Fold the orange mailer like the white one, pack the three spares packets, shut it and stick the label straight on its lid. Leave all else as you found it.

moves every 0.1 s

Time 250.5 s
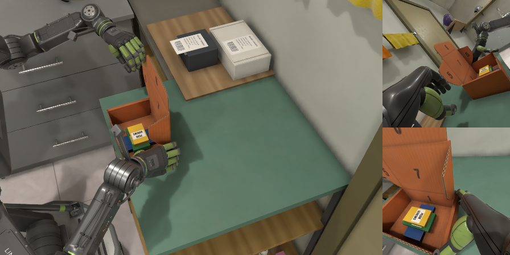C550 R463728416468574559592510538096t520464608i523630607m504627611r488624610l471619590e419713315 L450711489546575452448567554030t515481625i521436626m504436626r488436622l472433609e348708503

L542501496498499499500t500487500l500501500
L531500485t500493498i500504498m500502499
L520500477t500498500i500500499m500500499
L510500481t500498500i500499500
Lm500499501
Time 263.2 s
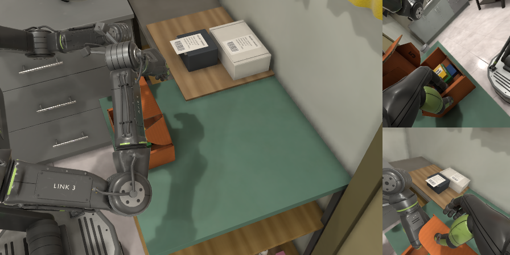C550 R462686454474593527573500568047t517514625i521575625m504576625r488576622l472578609e460682358 L445726460503600493476508597003t515465624i518446625m504447625r487450621l472450609e373701505

Rt495504499 Li501520491l501501500
L500499500500500500500
Rt495503500
Rt495503500 Li499519492
hold
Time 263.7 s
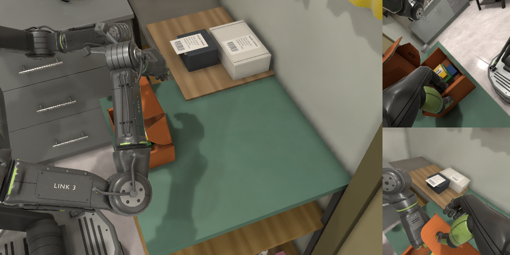C550 R462686454474593527573500568042t515518624i521575625m504576625r488576622l472578609e460682358 L445726460503600492476508597003t515465624i517446626m504447625r487450621l473450609e373701505

L500499499500500500500
Li503521490
R502502499
hold
Li499518491r501506497
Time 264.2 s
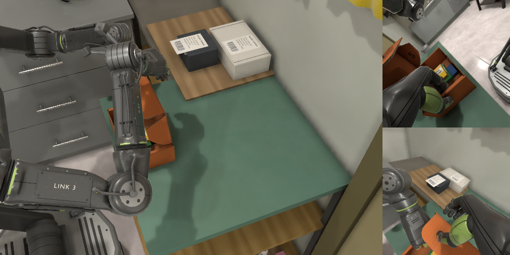C550 R463686454474593527573500568041t515519624i521575625m504576625r488576622l472578609e460682357 L445726460504600492476509597004t516465624i521446626m504447625r487450621l473451609e373701505

hold
Lt499472488i497515494m500503499r501505498
Rt497499500 L497499499t497488496i495507497m500501499r500501499
Rt497498500 Lt498500500i497500500m500499500r500499500l500499500
Lt499503500i499498500m500497500r500497500l500498500
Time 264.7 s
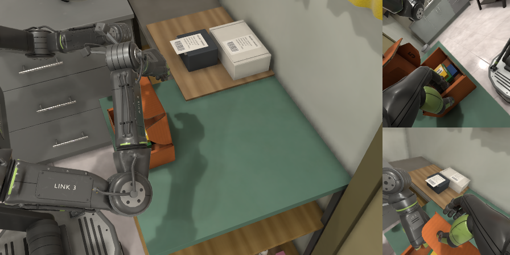C550 R463687454474593527573500568041t514520624i521575625m504576625r488576622l472578609e460682357 L445726460504600492476509597007t516467625i523444626m504446626r487449621l473450609e373701505

Lt499504500i500496500m500495500r500496500l500497500
Rt498498500 Lt499513499i500486499m500484499r500481501l499478500
Lt499522500i499473499m500480500r500471500l502468499
Lt500530500i498470499m500469500r500468500l504454493
Rt499499500 Lt500530500i498465499m500466501r501472501l505457486
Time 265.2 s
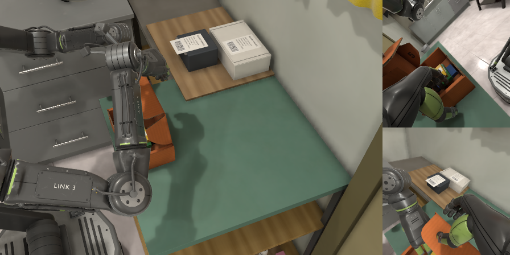C550 R463687454474593527573500568042t514518624i521575625m504576625r488576622l472578609e460682357 L445726460503600492476509597065t515495625i522413626m504416626r487415622l475407607e372701505

Lt500531494i499469494m500465496r500471496l503457469
Lt500529489i500468485m500463485r500467487l503467462
Lt502524486i500478487r500474487l505479468
Lt500514489i500486490l507488474
Lr500492495l509494482
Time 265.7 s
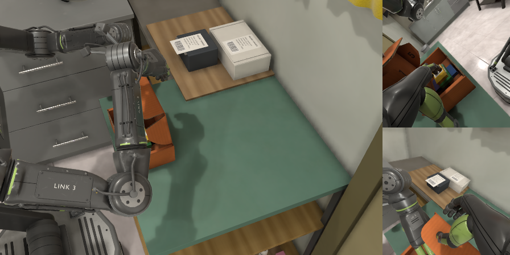C550 R463687454474593527573500568043t515518624i521575625m504576625r488576622l472578609e460682357 L445726459503600492476508597096t516533610i521374611m503374612r488376609l466366568e373701505

Rt499500499 L500498499t498502498l510497490
L499490500495499500500l512500496
Rt499500500 L498479502489499498500l513501499
L496475509487498497500l513502501
L493477515487497497500l513501500
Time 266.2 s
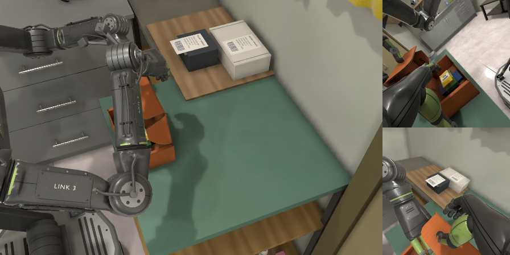C550 R463687454474593527573500568042t515518624i521575625m504576625r488576622l472578609e460682357 L444718462506597477475524594096t514534609i521373610m503373611r488373607l467368572e370701507

L489485522491496497500l513502501
L486494529495495498500l513501500
L487498527497494501500t501500500l513502501
L490499520496491504500l512501500
L494499512496489505500l513502501
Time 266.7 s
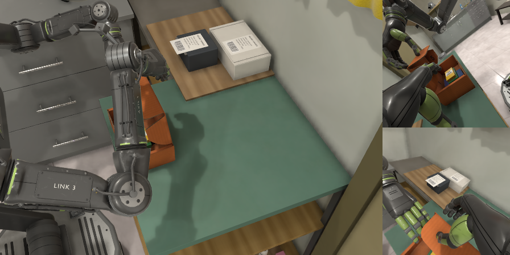C550 R463687454474593527573500568043t515518624i521575625m504576625r488576622l472578609e460682357 L438715474509594468463533587096t515534609i521373610m503373611r488373607l468372578e358699511

L497500507496488506500l504504505
L498500504495487507500l502505506
L498500504495487507500l501503505
Rt499501500 L497499505495487507500l501502503
L497499504495487506500
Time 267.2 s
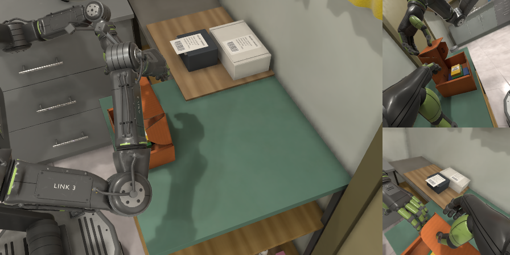C550 R463687454474593527573500568043t515517624i521575625m504576625r488576622l472578609e460682357 L437715477506592461439534571096t515534609i521373610m503373611r488373607l470377586e351699512

L498500503495487506500l500500501
L499500503496487507500
Rt499502501 L499500503496487507500
L499500501495487506500
L499500500495487506500
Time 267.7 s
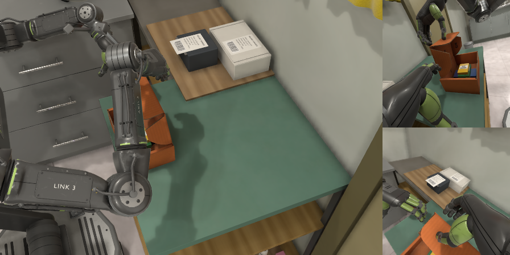C550 R463687454474593527573500568043t515518625i521575625m504576625r488576622l472578609e460682357 L437716479505589454419531550096t515534609i521373610m503373611r488373607l470379588e345699512

L500500499495488506500
Rt500502499 L501500498495488506500
L501501496495487507500
L502500495495487507500
L502501494495487506500
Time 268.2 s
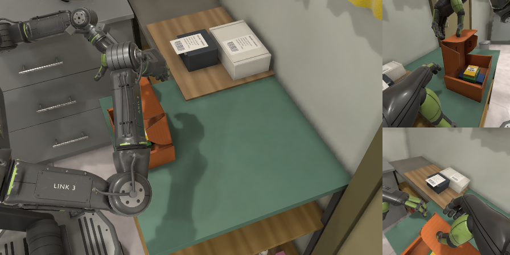C550 R463687454474593527573500568042t515518624i521575625m504576625r488576622l472578609e460682357 L438716477506585447406523526096t515534609i521373610m503373611r488373607l470379588e340699512

L502501493495487506500
L502501492495487506500
L503501491495487507500
L504501490495487507500
L504501490495487506500
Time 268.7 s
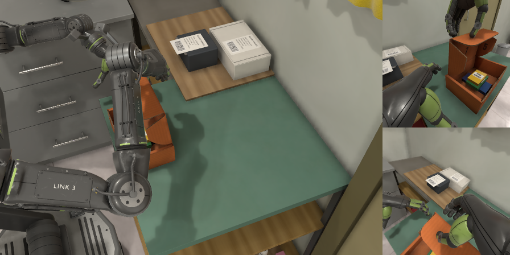C550 R463687454474593527573500568042t515518624i521575625m504576625r488576622l472578609e460682357 L440717473510581442401512500096t515534609i521373610m503373611r488373607l470379588e338700511

L504501490495487506500
L504501490495487507500
L504501489495487507500
L504501489495487506500
L503501490496487506500
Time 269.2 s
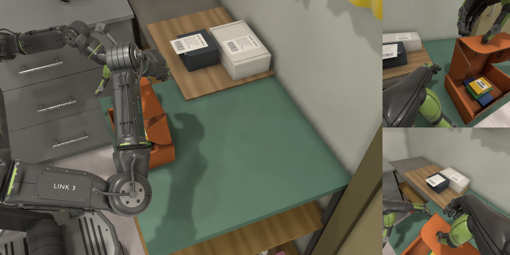C550 R463687454474593527573500568042t515518624i521575625m504576625r488576622l472578609e460682357 L442718468516576437403499475096t515534609i521373610m503373611r488373607l470379588e339704507

L503501490495487507500
L503501490495488507500
L502500493497492504500
L501499497
hold
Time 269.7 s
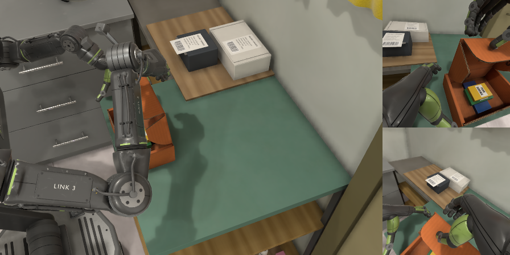C550 R463687454474593527573500568042t515518624i521575625m504576625r488576622l472578609e460682357 L443719464519574436408490461096t515534609i521373610m503373611r488373607l470379588e342709502

L499499499500500500500
hold
L500499498
L503504492
Rt499502500 L506511484
L506514482
L505513485
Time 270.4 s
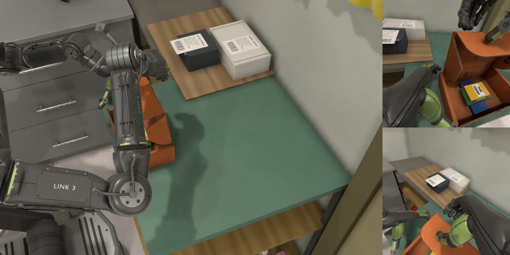C550 R463687454474593527573500568042t515518624i521575625m504576625r488576622l472578609e460682357 L445723459519574435408490461096t515534609i521373610m503373611r488373607l470379588e344712498

L503511488
L502510490
L500506493
L499503496
Li500503502
Lt499498501
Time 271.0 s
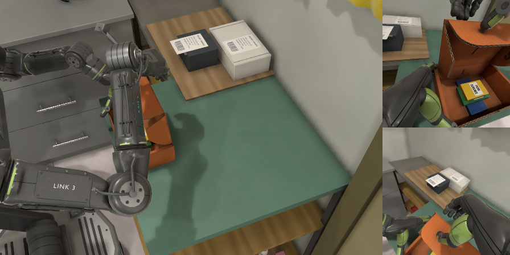C550 R463687454474593527573500568042t515518624i521575625m504576625r488576622l472578609e460682357 L447727456519574436408490461096t516535608i521371608m503373611r488373607l470379588e345714495

Li499504503
L499505497
L499507497t498497501
L498509497i499504503
Rt500501499 L499510497t497496502i499505503
L499510497
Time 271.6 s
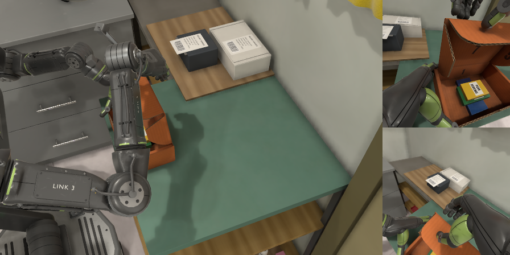C550 R462687454475593527573500568042t514519624i521575625m504576625r488576622l472578609e460682357 L447727456520574436408491461096t517536606i522371608m503373611r488373607l470379588e344714495

Lt497496502i499504502r500506505l501503504
Lt498495504i499504503m501502501
Rt501501500
R501501500t501502501 Lt497494504r500501501
R495506497 L499510496m500501500r500502501
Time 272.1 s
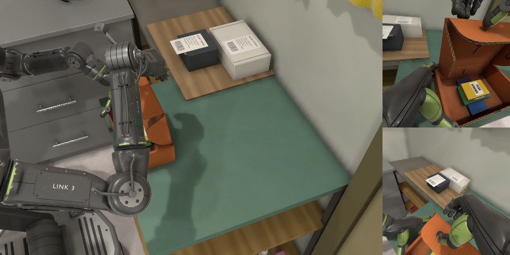C550 R462687454475593527573500568042t515518624i521575625m504576625r488576622l472578609e460682357 L447727456520574436408490461096t519536607i523372609m504374612r488376611l471382591e344714495

R488512493501500499500 L499511496
R483515491501500497500 Li498504502
R482515491501501495500t499501500 L499511496
R483517491501502492500
R483519492501502489500 L499512496
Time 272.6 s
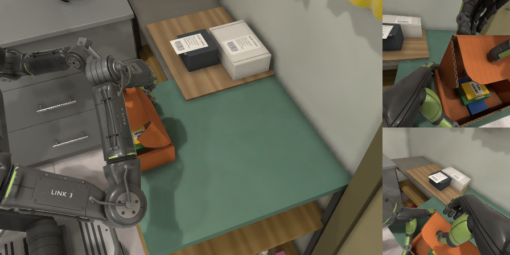C550 R453693450482594529574493567041t516519625i521575625m504576625r488576622l472578609e457688353 L447728456519574436408490461096t519536607i523373609m504374611r488376611l471382591e344714495

R485521493501503485500t498500500
R488523493502505482500
R491523495503506480500
R493522496503506480500
R495520497503505481500t497502500
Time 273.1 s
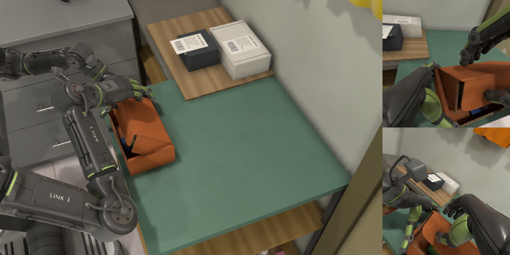C550 R447704447516593532573467560043t516517625i521575625m504576625r488576622l472578609e451697351 L447728456519574436408490461096t520536607i524372608m504374611r488376611l471382591e345714495

R497519497503505482500t497502499e490512498
R498518497504504484500t496503499
R499518498504503487500
R500517498t496504500
R500515498
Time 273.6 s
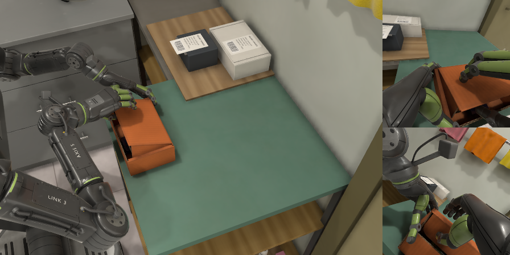C550 R444713446539585536565447554043t515517624i521575625m504576625r488576622l472578609e446703349 L447728456519574436408490461096t520536607i524372608m504374611r488376611l471382591e345714495

R502511498
Rt497503500
hold
R505502500
R505502500499500500500
R502500498499500501500
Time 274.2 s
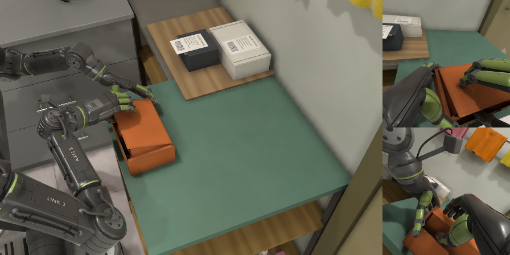C550 R443715445539585536565447554042t515518624i521575625m504576625r488576622l472578609e445704348 L447728456519574436408490461096t520536607i524372608m504374611r488376611l471382591e345714495

R498497496498500502500
R496496496498499503500
R495496496498499504500e503498503
R495497496498498508500t499501500e503497501
R495499496497497511500t502499500e503497497
